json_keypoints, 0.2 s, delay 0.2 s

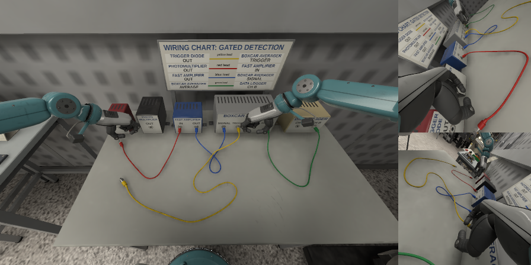R 549 -206 75, 0 0 -100, 17 99 0, 8, tips 18 31 107, 18 63 108, 7 43 74. L 544 273 66, 8 5 -100, -52 86 0, 6, tips 18 -32 107, 18 -63 108, 6 -43 74. Base. Head 0 49. Camera 172 0 516, 65 0 -76, 0 -100 0
{"right": {"points": [548.7, -205.9, 194.9, 546.9, -219.8, 74.9, 551.5, -192.6, 74.9], "thumb": [17.5, 30.8, 106.7], "index": [17.6, 63.2, 108.1], "middle": [6.5, 43.4, 73.9]}, "left": {"points": [533.8, 268.1, 185.3, 536.9, 284.7, 65.8, 550.4, 262.2, 65.9], "thumb": [17.8, -31.5, 106.6], "index": [18.1, -62.5, 107.9], "middle": [6.5, -43.0, 74.2]}, "base": [0.0, 0.0, 0.000], "head": [0.000, 0.860]}

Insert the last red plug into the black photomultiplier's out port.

{"right": {"points": [548.6, -206.1, 195.0, 546.8, -220.0, 75.0, 551.3, -192.8, 75.0], "thumb": [17.3, 30.5, 106.4], "index": [17.8, 63.1, 107.7], "middle": [6.5, 43.1, 74.0]}, "left": {"points": [528.9, 310.4, 167.2, 530.9, 327.6, 47.7, 546.4, 306.4, 47.8], "thumb": [18.0, -30.8, 106.9], "index": [18.1, -62.4, 107.9], "middle": [6.4, -43.1, 74.4]}}
